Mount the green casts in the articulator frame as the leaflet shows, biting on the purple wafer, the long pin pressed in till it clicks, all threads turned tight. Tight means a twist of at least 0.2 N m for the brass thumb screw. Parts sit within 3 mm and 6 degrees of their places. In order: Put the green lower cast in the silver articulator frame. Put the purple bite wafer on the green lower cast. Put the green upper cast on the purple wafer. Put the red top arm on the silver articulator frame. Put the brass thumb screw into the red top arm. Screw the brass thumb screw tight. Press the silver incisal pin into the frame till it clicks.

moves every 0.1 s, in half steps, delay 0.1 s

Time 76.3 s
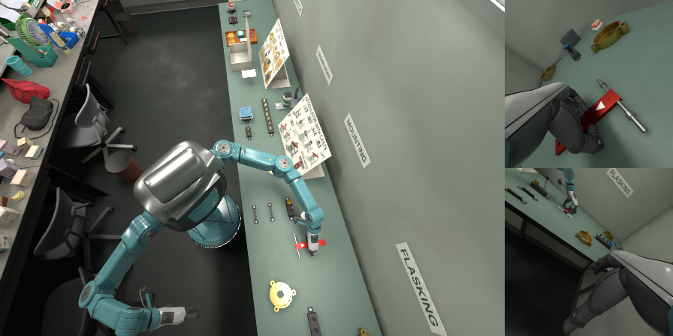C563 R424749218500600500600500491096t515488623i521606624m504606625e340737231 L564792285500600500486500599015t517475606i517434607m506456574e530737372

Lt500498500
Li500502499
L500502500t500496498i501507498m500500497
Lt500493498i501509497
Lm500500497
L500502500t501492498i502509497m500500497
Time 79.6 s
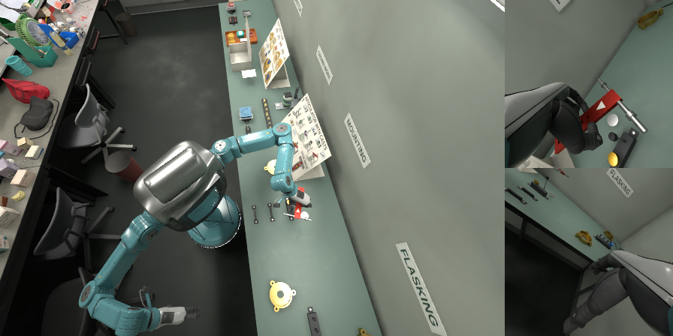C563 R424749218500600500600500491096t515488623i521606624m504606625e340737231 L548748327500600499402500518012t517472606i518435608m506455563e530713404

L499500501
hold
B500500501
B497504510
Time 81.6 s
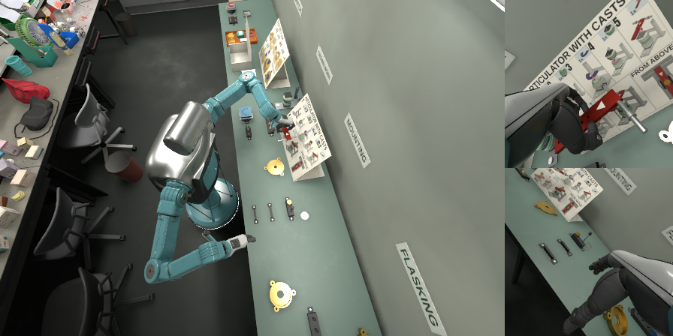C563 R484749289500600500590500543096t515488623i521606624m504606625e404737258 L535748446500600500406500465012t517472606i518435608m506455563e481713503

B489523546
B493516531
Lt502493497 B497507514
hold
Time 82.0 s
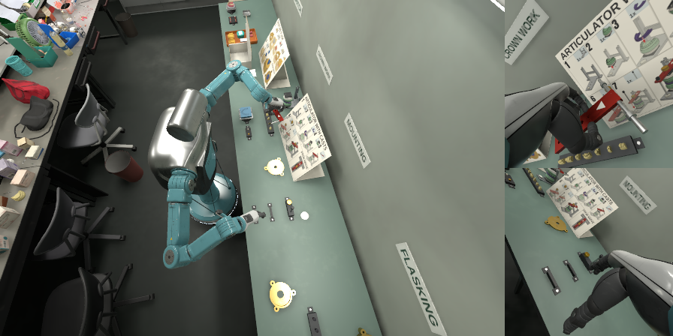C563 R492749307500600500586500552096t515488623i521606624m504606625e416736268 L527748469500600499410500456012t518472606i518435608m506455563e467713519

hold
hold
hold
hold
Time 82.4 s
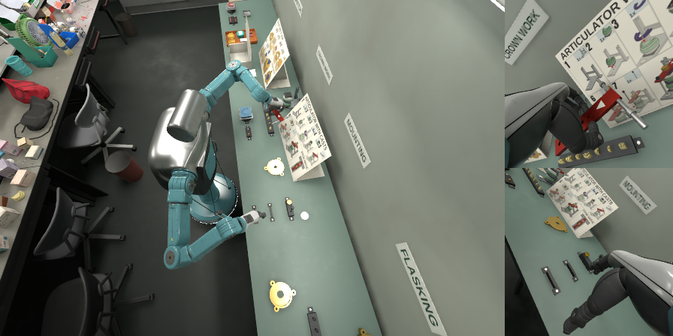C563 R491749306500600500586500552096t515488623i521606624m504606625e416737267 L527748467500600500410500456012t519472606i518435608m506455563e468713519

hold
hold
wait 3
L495498515500492500500
L492498535500480500500
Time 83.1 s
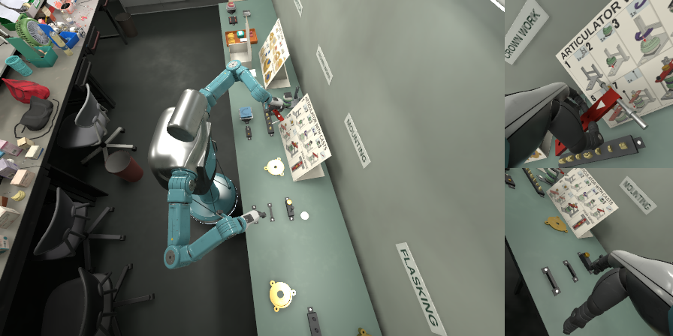C563 R491749306500600500586500552096t515488623i521606624m504606625e416737267 L527748469500600500411500454012t519472606i518435608m506455563e467713519

L496496562500466500500
L505494584501454501500
L519496598501444501500
L532498605503438500500
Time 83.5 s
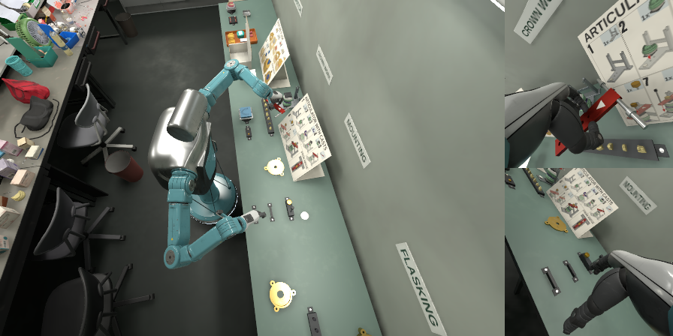C563 R491749306500600500586500552096t515488623i521606624m504606625e416737267 L529747488499600500434499425012t519472606i518435608m506455563e464714522

L543504603503438500500t499493497e514498489
L553512599503438500500e523494481
L560520595503438500500
L565528588503438500500
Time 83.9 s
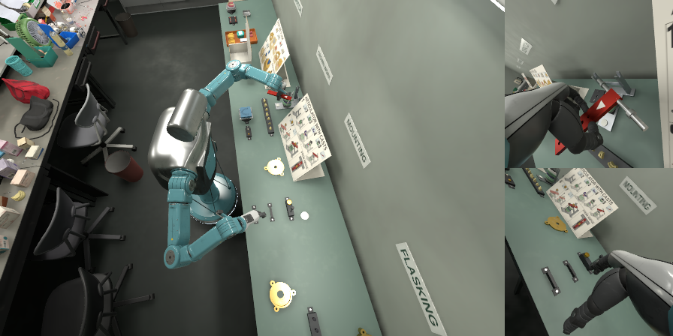C563 R491749306500600500586500552096t515488623i521606624m504606625e416737267 L539750506498600500469500405012t518472606i518435608m506455563e469714518

L565536573501442501500
L561538558503448500500
L546534542504460499500
L532526528501474499500
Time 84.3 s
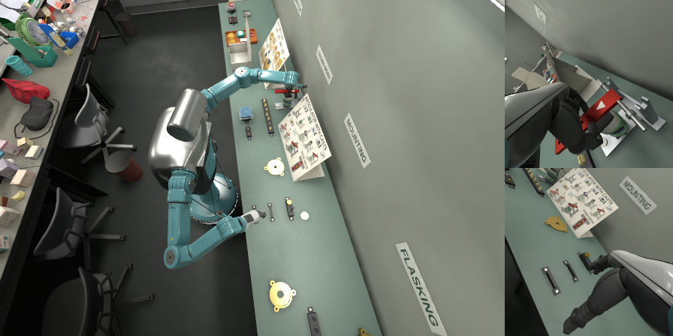C563 R492749306500600500586500552096t515488623i521606624m504606625e416737267 L551757519497600500507500400012t518472606i518435608m506455563e482716503

L518512513501486499500
L508504503
hold
hold
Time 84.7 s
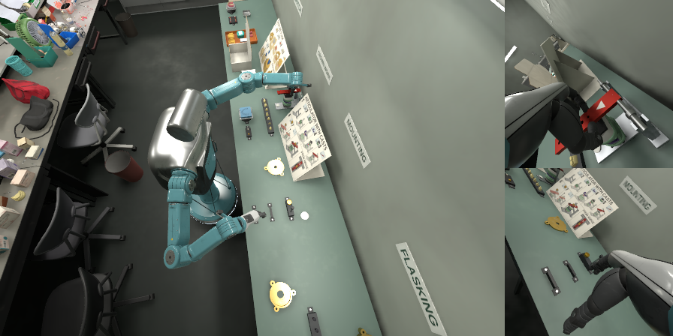C563 R491749306500600500586500552096t515488623i521606624m504606625e416737267 L553759521497600500513500401012t518472606i518435608m506455563e485717498

hold
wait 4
L500502500500502497500
L501508499
L500510500502500496500
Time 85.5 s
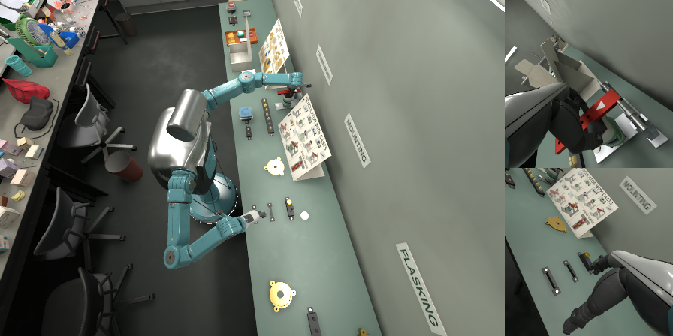C563 R491749306500600500586500552096t515488623i521606624m504606625e416737267 L553760521498600500512500401012t518472606i518435608m506455563e484717500

L501510499
L500508500499500499500
L500508500
L500510500
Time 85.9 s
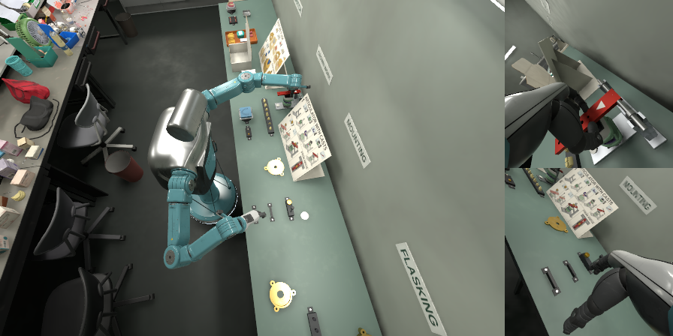C563 R491749306500600500586500552096t515488623i521606624m504606625e416737267 L554762521500600500513500401012t518472606i518435608m506455563e484718501

L500510500
L500508500
L500506500
L500508500
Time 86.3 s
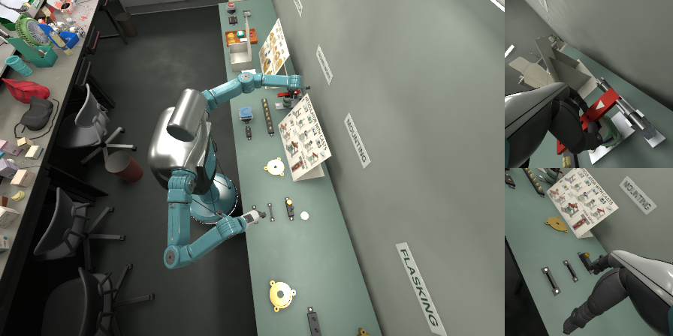C563 R491749306500600500586500552096t515488623i521606624m504606625e416737267 L554764521500600500513500401012t518472606i518435608m506455563e484719501

L500508500
L500498500
L501496499
hold
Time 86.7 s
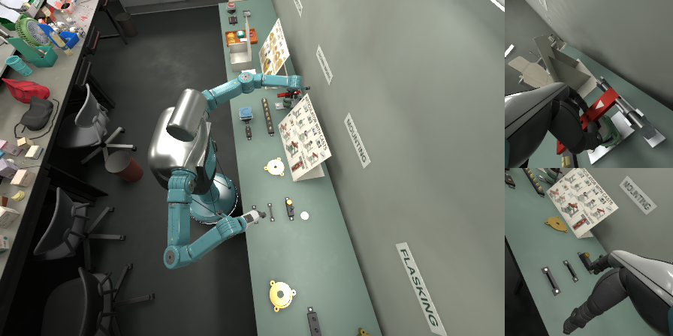C563 R491749306500600500586500552096t515488623i521606624m504606625e416737267 L554764521500600500513500401012t518472606i518434608m506455563e484719501

hold
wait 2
L501494499
L501490499
hold
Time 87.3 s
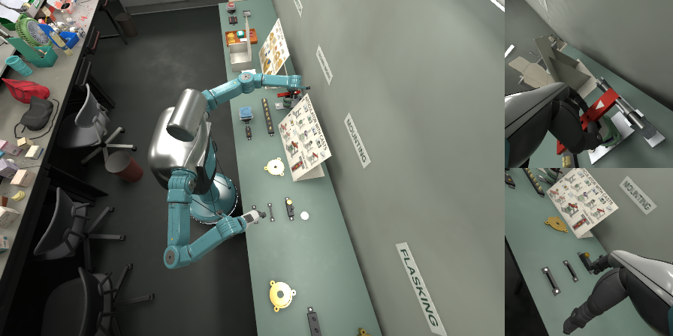C563 R491749306500600500586500552096t515488623i521606624m504606625e416737267 L554763521500600500512500401012t518472606i518434608m506455563e484719500

hold
L499498501
hold
Lt501494498i501510495
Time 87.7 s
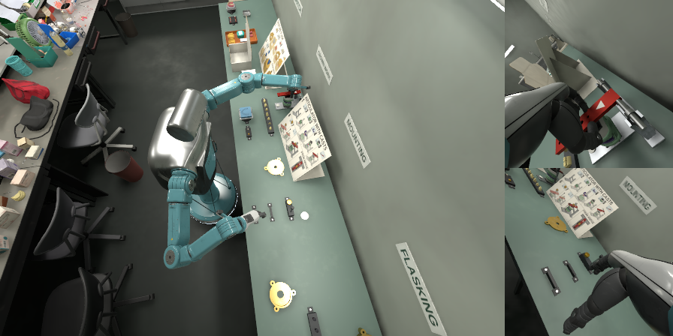C563 R491749306500600500586500552096t515488623i521606624m504606625e416737267 L554763521500600500513500401012t518472606i518434608m506455563e484719500

hold
hold
L500502500503500500500
L499504501506502503500
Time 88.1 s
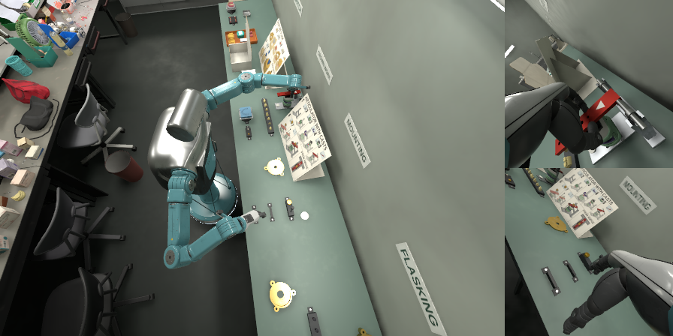C563 R491749306500600500586500552096t515488623i521606624m504606625e416737267 L554763521500600501512501401012t518472606i518435608m506455563e484719501

L499506501504502504500
L497506500503500503500
L497506500
L499506501
